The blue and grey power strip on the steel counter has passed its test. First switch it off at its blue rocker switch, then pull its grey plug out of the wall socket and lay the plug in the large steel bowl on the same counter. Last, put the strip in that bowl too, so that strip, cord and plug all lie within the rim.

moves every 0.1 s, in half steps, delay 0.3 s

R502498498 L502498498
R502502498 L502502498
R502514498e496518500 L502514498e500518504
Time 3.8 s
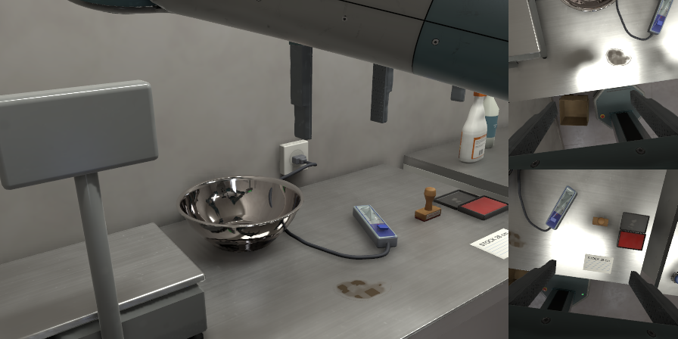C520 R613552478500600500585500552128e696503481 L529546402500600500585500552128e476491336

R502532498e496536500 L502532498e500536504
R502550498e496552500 L502550498e500552504
R502564498e498562502 L502562498e498562504
R502558498e498558502 L502558498e498558504
R502548498e496550500 L502548498e500550502
R500546498e496550500 L502548498e500552502
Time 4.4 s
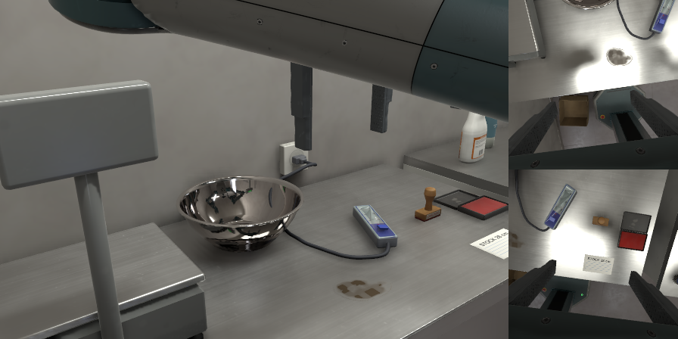C520 R613558478500600500585500552128e696510481 L529552401500600500585500552128e476498336

R502550498e496554500 L502550498e500554502
R502552498e496556500 L502554498e500558504
R500550498e496556500 L500550500e500556504
R500542498e496550500 L500542498e502550504
R502526498e494534501 L502524498e502534502
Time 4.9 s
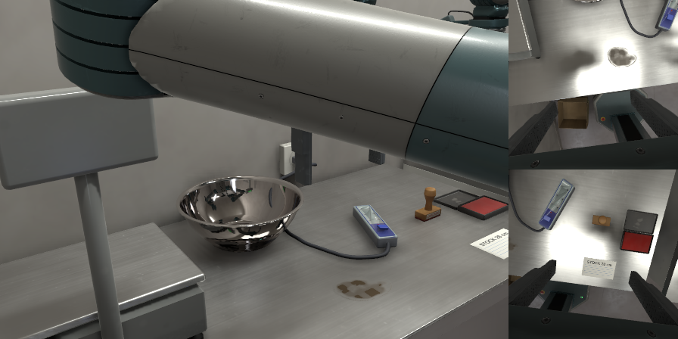C520 R613570478500600500585500552128e696522481 L529564401500600500585500552128e476509336

R502510498 L502510498
hold
hold
hold
R526490497 L512510521500504500488
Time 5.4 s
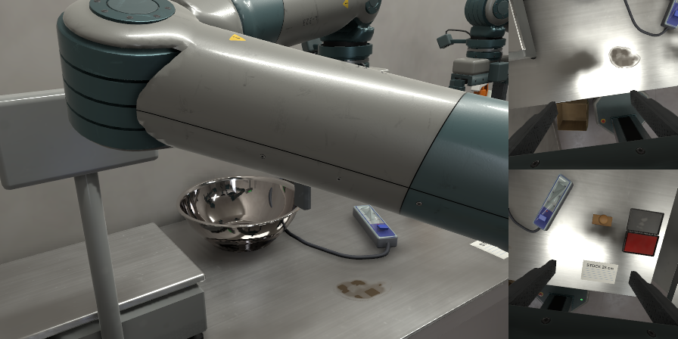C520 R613577478500600500585500552128e696528481 L529571402500600500585500552128e476516336

R552480497 L525518548500510500467
R586466497e578478480 L542530578500516500500
R608458499e599468470 L554536599500522500479
R622452498e609472463 L560540611500524502500
R622454496e605486461 L560542612502524502480
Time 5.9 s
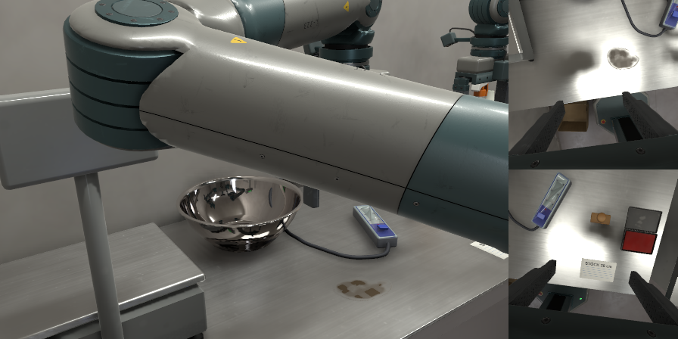C520 R618575478500600500585500552128e703527480 L531573406500600500587500549095e478516344

R602460496 L558544615502524500500
R576470494 L556544615504524500479
R542480496 L556544615502524500500
L556544615502524500480
R506496497 L556544615502526500500e577528601
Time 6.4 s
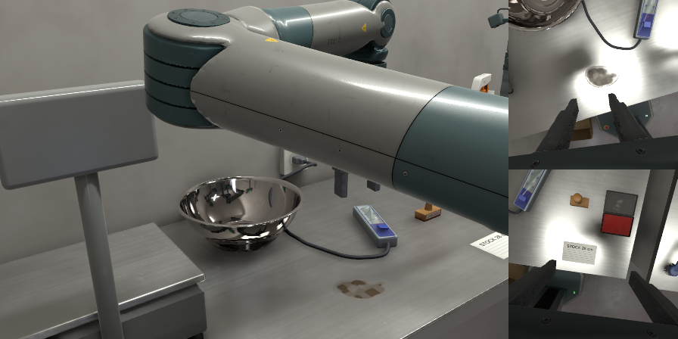C520 R642566478499600500585500552128e724523472 L543582430500600499594500534039e488521369

L556548613504524500488e578530593
L551560605504522502500e577538585
L548576596504518502500e574550577
L538594581e565562564
L531606563e553568549
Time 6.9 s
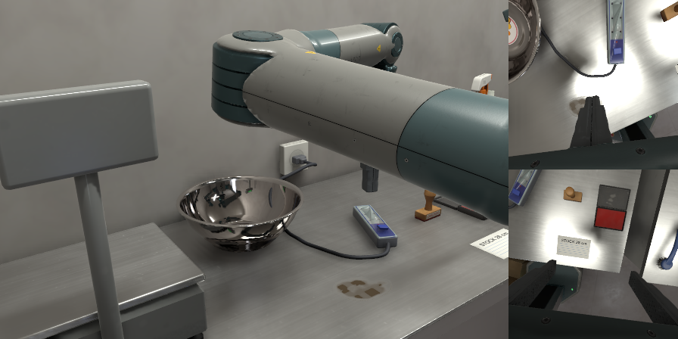C520 R645565478500600500585500552128e726523471 L555592455500600499599500516000e504527390

L521596546e542558536
L513576531e531550525
L508542515e520530516
hold
L500504500
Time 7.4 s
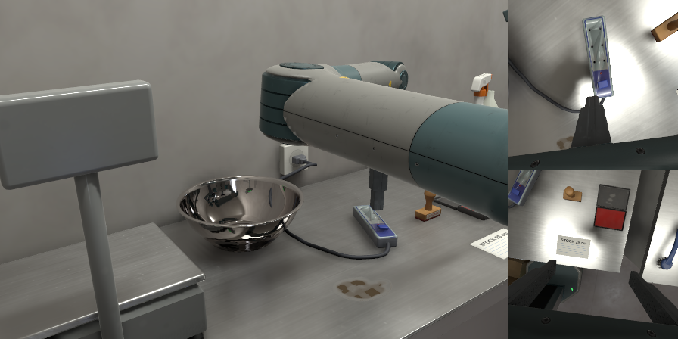C520 R645565478500600500585500552128e726523471 L562612471500600499599500510000e515539401

hold
hold
hold
hold
hold
R499496494 L499496494
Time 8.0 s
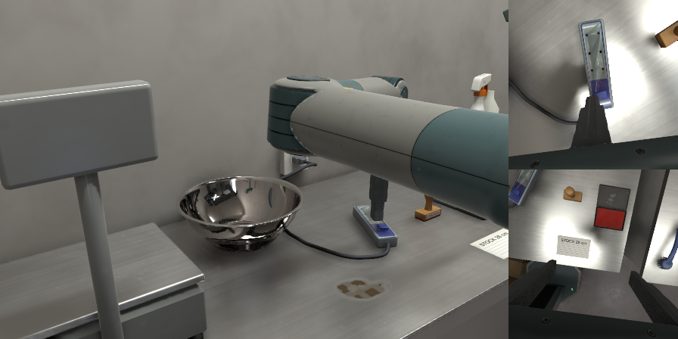C520 R645565478500600500585500552128e726523471 L563616472500600500599500510000e516541401

hold
R497496494 L497496494
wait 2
R500496496
hold
L502500496
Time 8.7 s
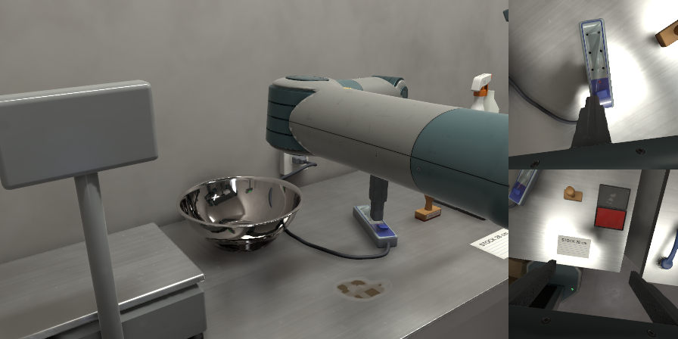C520 R645565478500600500585500552128e726523471 L563616472500600500599500510000e516540401

R500498496 L504504498
L504508498500500498500
L506510499
L506510499
L506512499
L502512498
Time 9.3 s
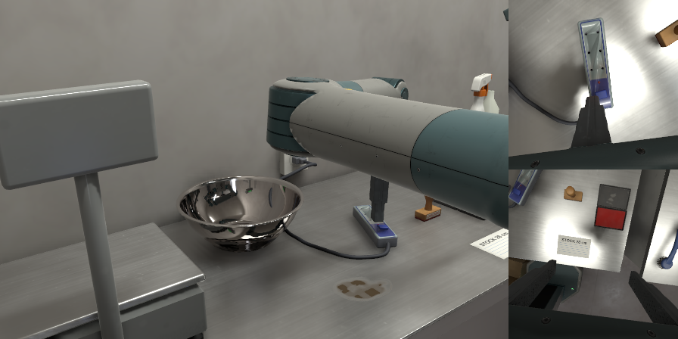C520 R645565478500600500585500552128e726523471 L563617472500600500599500510000e516541401

L500512496
L500510496
L500510498
L500510498
L500510498
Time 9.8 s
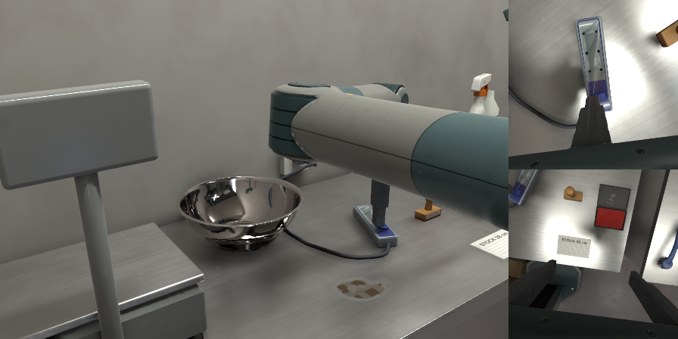C520 R645565478500600500585500552128e726523471 L564620472500600500599500510000e516543402

L500510498
L502512498
L500498498
hold
hold
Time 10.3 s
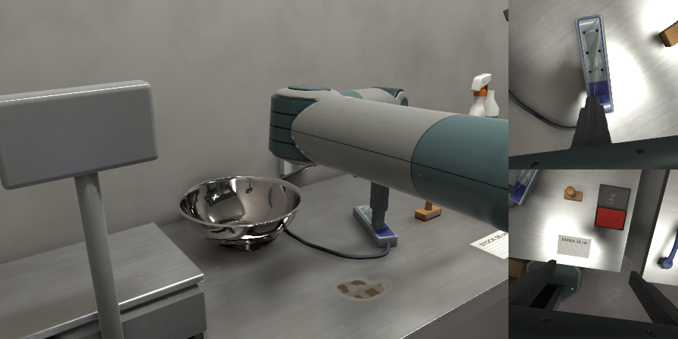C520 R645564477500600500585500552128e726523471 L564621472500600500599500510000e517544402

hold
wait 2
L502480498
L502458498
L500424498
L500402496
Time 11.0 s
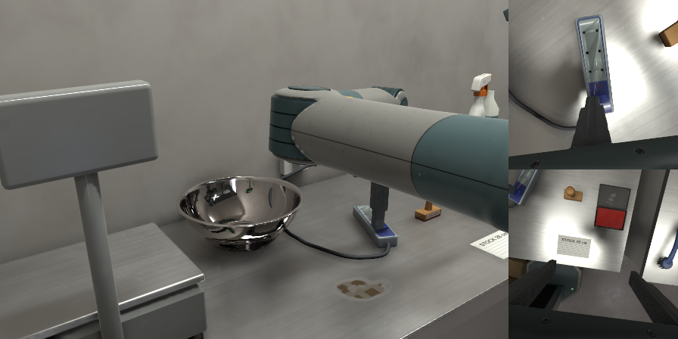C520 R645565478500600500585500552128e726523471 L564621472500600500599500510000e517544402

L499396494
L500406496
L500438496
hold
L500488496
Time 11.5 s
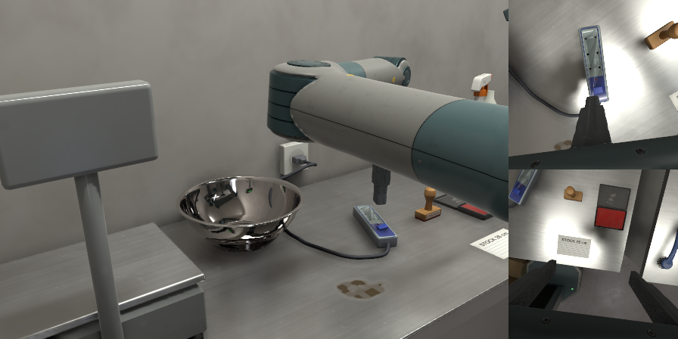C520 R645565478500600500585500552128e726523471 L564603472500600500599500510000e516533401

hold
hold
hold
L489484515508496503510
L482466536517492506517
L470444561529486509500
